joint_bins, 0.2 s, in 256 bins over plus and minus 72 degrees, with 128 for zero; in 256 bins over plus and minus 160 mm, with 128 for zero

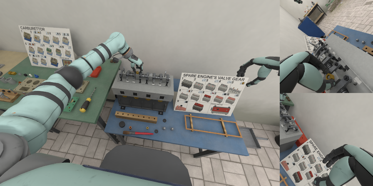R joints 52 100 -39 124 105 -69 53, 429 -329 1167, 0 0 -100, 98 21 0, 36, tips 12 15 104, 18 64 106, 3 63 105. L joints 67 31 -45 54 122 -92 -37, 576 109 1008, 0 0 -100, -1 100 0, 5, tips 12 -27 104, 13 -53 105, 6 -36 54. Torso joints 337. Base. Head 9 51. Camera 91 11 1458, 59 10 -80, 16 -99 -1

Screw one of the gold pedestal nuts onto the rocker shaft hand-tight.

128 127 128 128 128 128 128 113 128 128 128 128 128 128 128 128 128 128 128 128 127 128 128 128 19 129 130 128 128 126 128 128 128 128 128 128 128 128 128 128
